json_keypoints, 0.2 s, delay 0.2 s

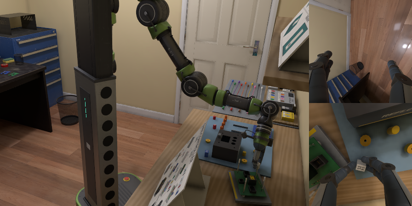R 266 -756 889, 0 0 -100, 92 38 0, 16, tips 0 -18 146, 12 10 147, -12 18 147. L 217 647 822, 54 41 -74, -62 -40 -67, 126, tips 0 75 145, 12 -74 147, -12 -74 147. Base. Camera -723 -1295 1620, 56 72 -41, 80 -60 3
{"right": {"points": [265.8, -756.3, 1009.4, 249.3, -762.7, 889.4, 282.2, -749.1, 889.4], "thumb": [0.0, -18.5, 145.5], "index": [11.5, 10.1, 146.5], "middle": [-11.5, 18.4, 146.7]}, "left": {"points": [152.6, 597.8, 910.2, 171.4, 617.9, 772.4, 262.5, 675.9, 870.8], "thumb": [0.0, 75.2, 145.4], "index": [11.5, -74.1, 146.5], "middle": [-11.5, -74.1, 146.5]}, "base": [0.0, 0.0, 0.000]}

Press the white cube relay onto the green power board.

{"right": {"points": [265.8, -756.4, 1009.2, 256.5, -759.8, 889.2, 275.0, -752.2, 889.2], "thumb": [0.0, -4.6, 140.0], "index": [11.5, -1.7, 142.1], "middle": [-11.5, 7.4, 142.7]}, "left": {"points": [152.6, 597.8, 910.3, 171.3, 617.7, 772.5, 262.5, 675.9, 870.8]}, "base": [0.1, 0.1, 0.000]}
